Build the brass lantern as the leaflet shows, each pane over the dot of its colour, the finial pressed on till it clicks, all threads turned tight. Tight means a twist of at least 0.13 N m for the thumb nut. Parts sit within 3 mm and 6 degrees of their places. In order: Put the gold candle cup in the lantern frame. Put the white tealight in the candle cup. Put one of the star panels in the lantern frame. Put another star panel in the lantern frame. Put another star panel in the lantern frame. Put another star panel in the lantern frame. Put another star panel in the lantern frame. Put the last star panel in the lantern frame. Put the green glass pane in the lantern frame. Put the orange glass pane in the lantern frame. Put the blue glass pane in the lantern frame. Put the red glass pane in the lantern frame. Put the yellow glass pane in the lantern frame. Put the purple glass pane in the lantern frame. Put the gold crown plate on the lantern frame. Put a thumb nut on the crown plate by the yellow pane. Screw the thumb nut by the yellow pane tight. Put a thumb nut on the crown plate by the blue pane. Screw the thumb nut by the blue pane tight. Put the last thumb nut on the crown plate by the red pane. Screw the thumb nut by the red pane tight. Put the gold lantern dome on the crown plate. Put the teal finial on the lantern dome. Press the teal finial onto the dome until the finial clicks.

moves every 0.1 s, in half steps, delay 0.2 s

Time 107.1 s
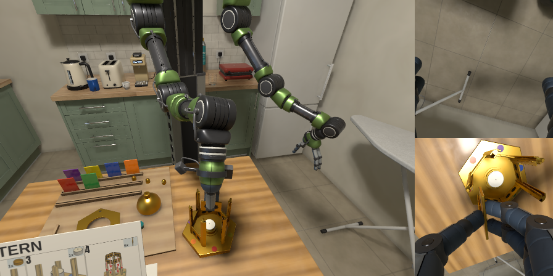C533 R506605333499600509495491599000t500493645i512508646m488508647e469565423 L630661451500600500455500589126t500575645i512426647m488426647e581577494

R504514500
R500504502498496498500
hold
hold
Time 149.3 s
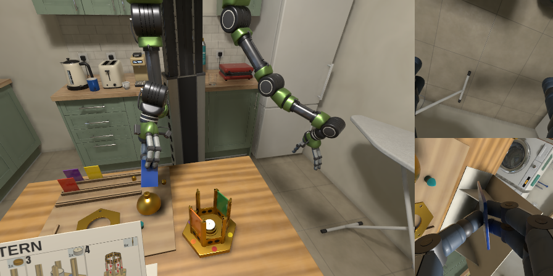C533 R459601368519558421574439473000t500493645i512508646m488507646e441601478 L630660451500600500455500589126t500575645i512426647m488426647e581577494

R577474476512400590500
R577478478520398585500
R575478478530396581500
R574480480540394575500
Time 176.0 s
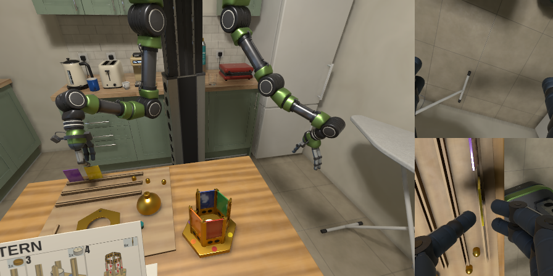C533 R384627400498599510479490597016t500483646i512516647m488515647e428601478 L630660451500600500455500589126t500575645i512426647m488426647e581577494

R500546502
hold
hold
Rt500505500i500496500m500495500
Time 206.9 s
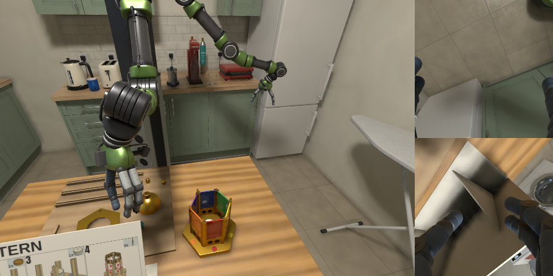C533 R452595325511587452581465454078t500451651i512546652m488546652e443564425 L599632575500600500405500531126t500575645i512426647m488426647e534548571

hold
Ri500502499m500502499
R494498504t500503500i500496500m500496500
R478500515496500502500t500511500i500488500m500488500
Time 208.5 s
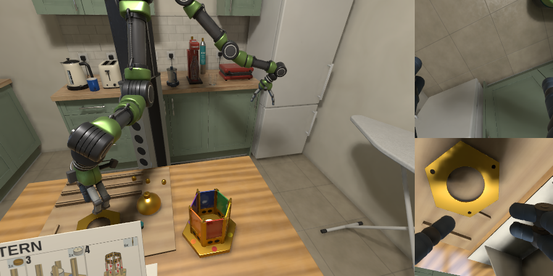C533 R413626347496599485579494439049t500465634i512531632m488531632e433567431 L599632575500600500405500531126t500575645i512426647m488426647e534548571

R443582536518508504500t500503499
R467556523510504504500t500501499i500497500m500497499
Ri500499500m500499500
Rt500501500
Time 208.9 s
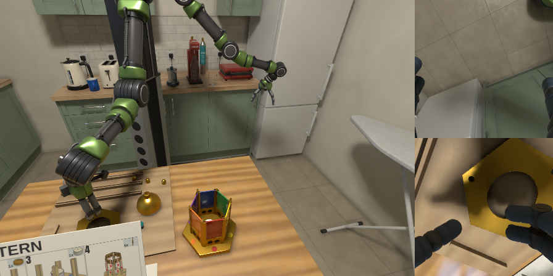C533 R402641354494600498576503435041t500470630i512528631m488528631e430565427 L599632575500600500405500531126t500575645i512426647m488426647e534548571

Ri500501500
hold
hold
R500520502
R500540502498500502500
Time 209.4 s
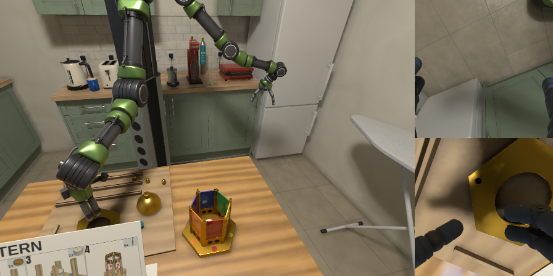C533 R402642354493600498576504435040t500471630i512528630m488528631e429564426 L599632575500600500405500531126t500575645i512426647m488426647e534548571

R500550502
R500548502
R500538500498500502500
R500532502
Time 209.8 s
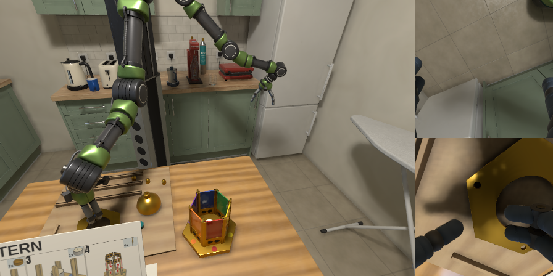C533 R402648354492600498576505435040t500471630i512528631m488528631e429563424 L599632575500600500405500531126t500575645i512426647m488426647e534548571

R498520502
R498510502
R498502502
Rt500504500i500496500m500495500
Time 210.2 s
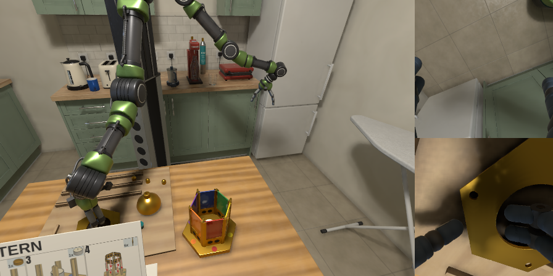C533 R402653354491600498576505435040t500471630i512528630m488528631e429562422 L599632575500600500405500531126t500575645i512426647m488426647e534548571

Rt500512500i500488501m500488500
R498500502t500512500m500488500
Rt500506500i500489500m500489500
Rt500502497i500501499m500499498
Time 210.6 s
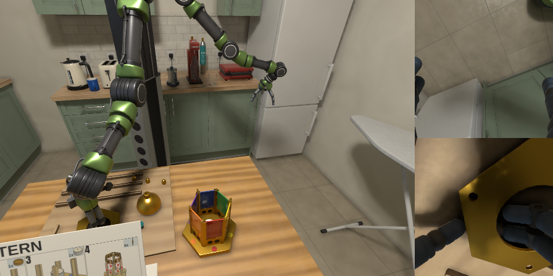C533 R402653354491600497576505435032t500475630i512524630m488524631e429562422 L599632575500600500405500531126t500575645i512426647m488426647e534548571

Rt500507494i500498497m500496496
Rt500511492i500496496m500494495
hold
Rt500510495i500493497m500491496
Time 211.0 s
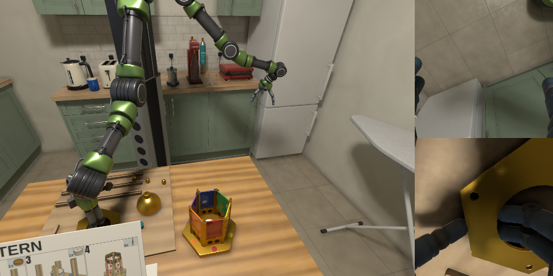C533 R402653354491600497576505435027t500478629i512522630m488521631e429562422 L599632575500600500405500531126t500575645i512426647m488426647e534548571

hold
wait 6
R500490502506500504500
R500484502514500508500
R500476500520502511500
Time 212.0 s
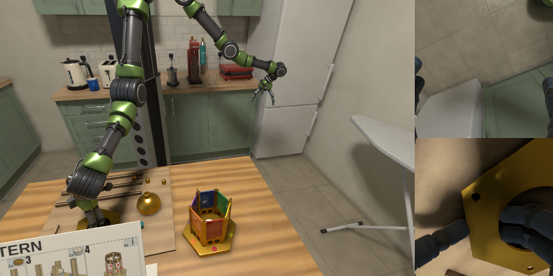C533 R402653354491600497576505435026t500479628i512521630m488521630e429562422 L599632575500600500405500531126t500575645i512426647m488426647e534548571

R500472500524502513500
R502470498524502515500
R500470502524502513500
R492476514518502510500
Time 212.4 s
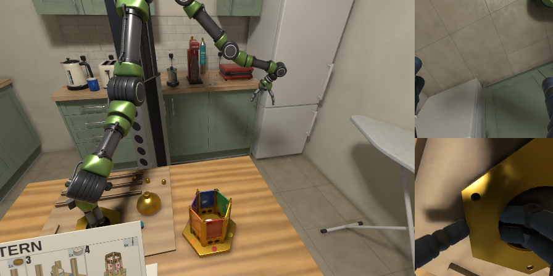C533 R402650354485599508575516436026t500479628i512521630m488521630e430557414 L599632575500600500405500531126t500575645i512426647m488426647e534548571

R485484530510504506500
R477492547504506502500
R473494555500508502500
R472496559500510500500t500509497i500492497
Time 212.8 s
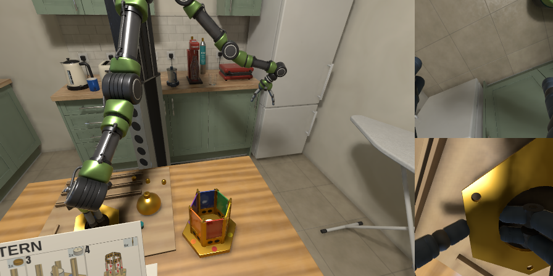C533 R401647356480596517573526437026t500479628i512522630m488521630e430556412 L599632575500600500405500531126t500575645i512426647m488426647e534548571

R474496559498510502500
R474498559496512502500
R474498559494512504500
R472498559494512502500
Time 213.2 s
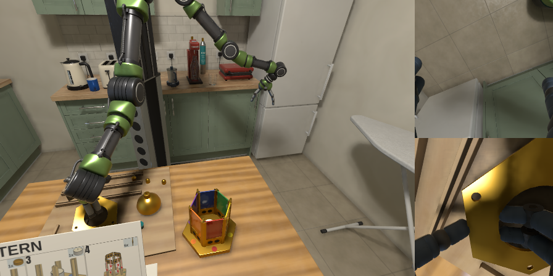C533 R397647365481596518569527433026t500479629i512522630m488521630e429563423 L599632575500600500405500531126t500575645i512426647m488426647e534548571

R471496557494510502500
R469496557498510498500
R471496557502510494500
R471498553508508488500
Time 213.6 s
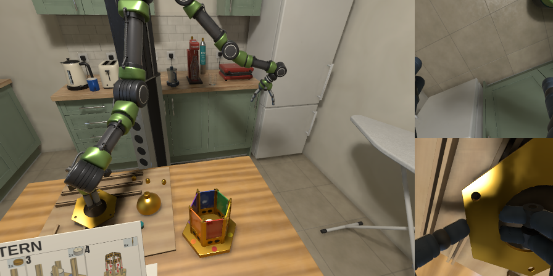C533 R393647373480597516565525428026t500479629i512521630m488521630e429566431 L599632575500600500405500531126t500575645i512426647m488426647e534548571

R473498547510506488500
R481500533510504490500
hold
hold
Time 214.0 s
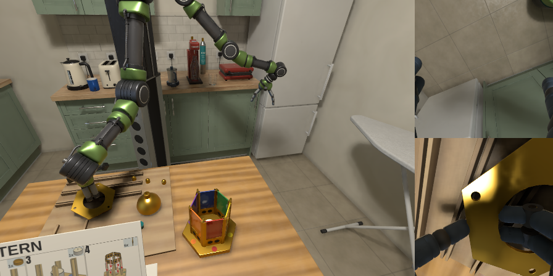C533 R389646381486597520563524426026t500479629i512521630m488521630e427568436 L599632575500600500405500531126t500575645i512426647m488426647e534548571

hold
hold
R490498516492500496500
R485500526484500490500
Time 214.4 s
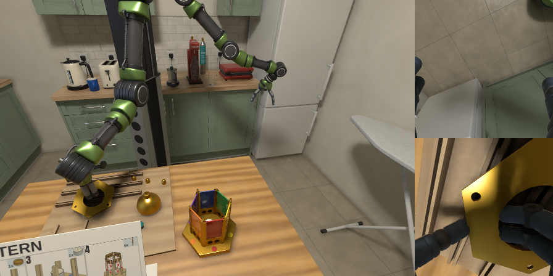C533 R387647383488597523562525426026t500479629i512521630m488521630e426568436 L599632575500600500405500531126t500575645i512426647m488426647e534548571

R483508528476500487500
R489516522472500485500
R492522512472500487500
R496526506472500487500t500507497i500494497m500493496
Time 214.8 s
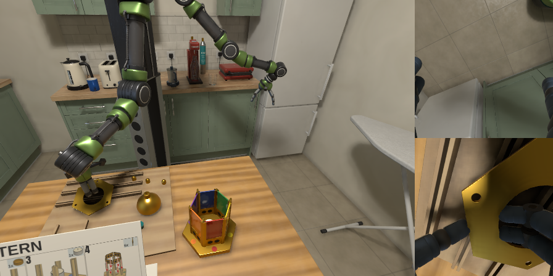C533 R386648386493599515563516424026t500479629i512521630m488521631e427570442 L599632575500600500405500531126t500575645i512426647m488426647e534548571

R498520502480500491500t500502499i500498499m500497499
Rt500499500i500501500m500501500
Rt500498500i500502500m500502501
Rt500497499i500504500m500504500
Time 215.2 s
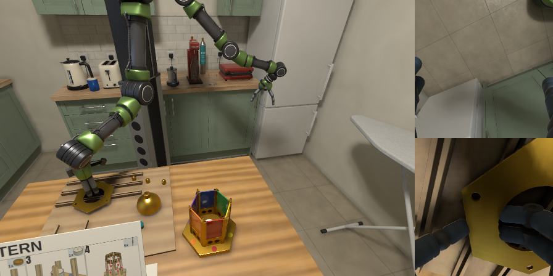C533 R385651387500600500564501423028t500477630i512522630m488521631e428572450 L599632576500600500405500531126t500575645i512426647m488426647e534548571

Rt500496499i500504500m500505500
Rt500495500i500504500m500506500
hold
Rm500502500
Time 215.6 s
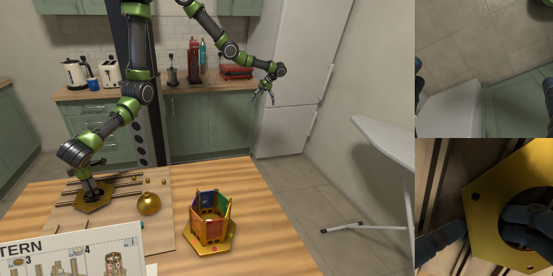C533 R385652387500600500564500423036t500473629i512526630m488526631e428572450 L599632575500600500405500531126t500575645i512426647m488426647e534548571

R498500502i500501500
Rm500501500
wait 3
R500496502
R500476500
R504452496
R517430478
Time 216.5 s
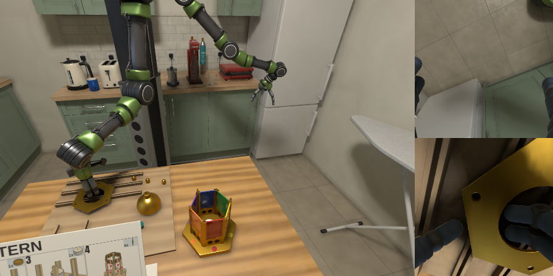C533 R385651387500600500564500423040t500471629i512528630m488528631e428572450 L599632576500600500405500531126t500575645i512426647m488426647e534548571

R533424457
R541436447500502500500
R539458451
R527478467
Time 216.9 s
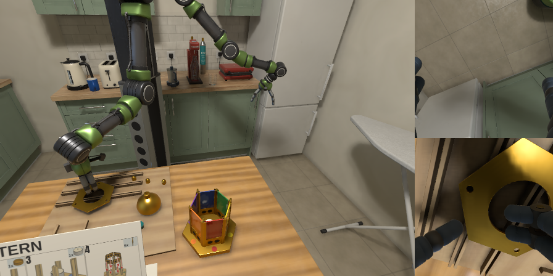C533 R389641383500600500564500423040t500471629i512528630m488528631e429572449 L599632576500600500405500531126t500575645i512426647m488426647e534548571

hold
hold
hold
hold
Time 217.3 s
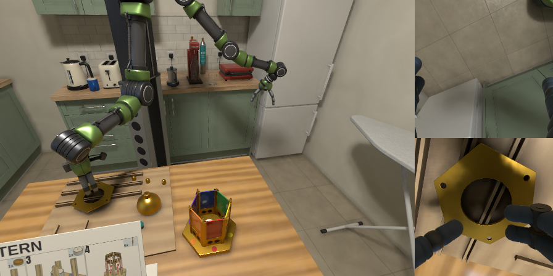C533 R393638378499600500563500423040t500471629i512528630m488528631e429571446 L599632575500600500405500531126t500575645i512426647m488426647e534548571

Rt500497502i500503502m500503502
Rt500479510i500520510m500520510
Rt500454510i500548510m500547510
Rt500439499i500564498m500564498
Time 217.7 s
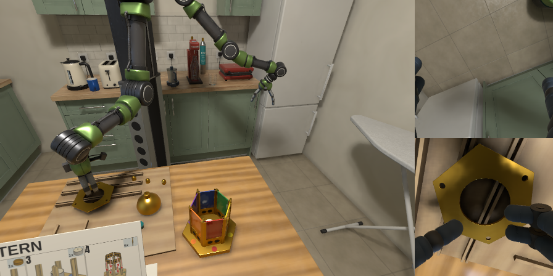C533 R393637378500600500563500423044t500469631i512530632m488530632e429571446 L599632576500600500405500531126t500575645i512426647m488426647e534548571

Rt500449490i500554488m500554488
Rt500471488
Rt500486491i500512492
Rm500503497
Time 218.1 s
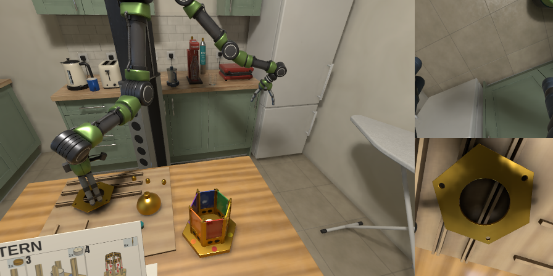C533 R393637378500600500563500423126t500406633i512595633m488596633e429571446 L599632575500600500405500531126t500575645i512426647m488426647e534548571

hold
R498506500t500510507i500490506m500491505
R498518500t500513509i500487509m500487508
R496530500i500487508m500487508
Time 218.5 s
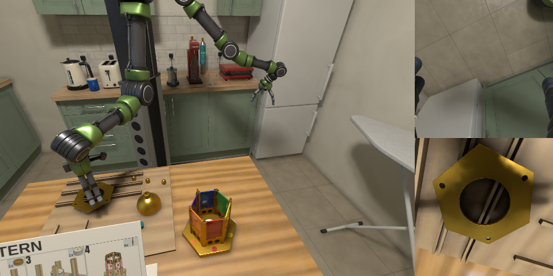C533 R393637378500600500563500423126t500397627i512601630m488601629e429571446 L599632575500600500405500531126t500575645i512426647m488426647e534548571

R496536500t500510506i500489507m500489507
R498536502500502498500t500512508m500488508
R498534500i500495504m500495504
R498532500t500503502i500496503m500496503
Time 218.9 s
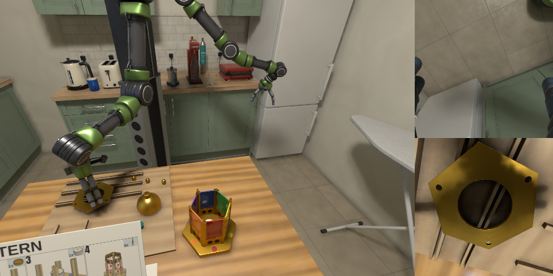C533 R393641377500600500563500422126t500410636i512587638m488588638e428571445 L599632575500600500405500531126t500575645i512426647m488426647e534548571

R498532502t500502502i500495503m500497502
R498526502t500505502m500494502
Rt500502501m500498501
hold
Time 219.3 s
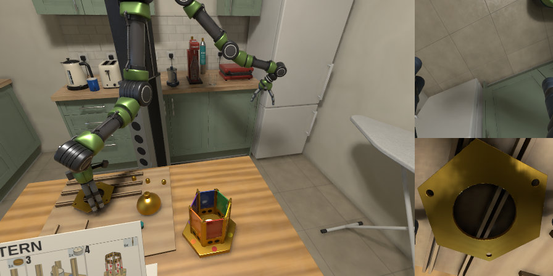C533 R393647377501600500563500422126t500419642i512581643m488581643e428570443 L599632575500600500405500531126t500575645i512426647m488426647e534548571

hold
R500500502t500506503i500492503m500494503
Rt500510503i500489503m500489503
Rt500510502m500489502
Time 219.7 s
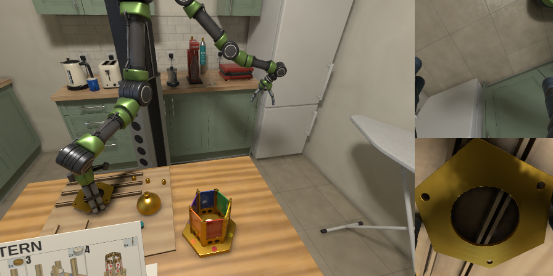C533 R393649377500600500563500422126t500422643i512578644m488578644e428570443 L599632575500600500405500531126t500575645i512426647m488426647e534548571

Rt500512500i500497501m500492501
Rt500515505i500487504m500489504
Rt500531507i500474506m500476507
Rt500544506i500461506m500463507
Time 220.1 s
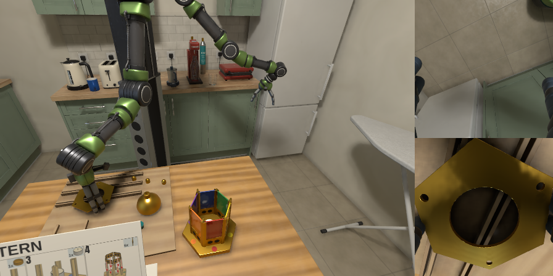C533 R393649377501600500563500422126t500429644i512573645m488572645e428570443 L599632575500600500405500531126t500575645i512426647m488426647e534548571

Rt500544504i500463505
Rt500545503i500462504m500463504
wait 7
R506472500488502504500
R518444498474506509500
